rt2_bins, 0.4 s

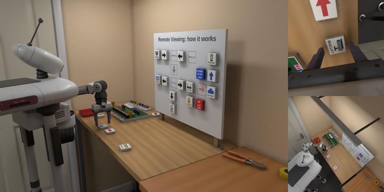R 504 11 35, 0 0 -100, -96 27 0, 68. Base. Camera -317 -1136 523, 70 68 -23, 69 -72 -3

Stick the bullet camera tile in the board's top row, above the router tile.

0 128 129 116 128 128 126 160 128 128 128
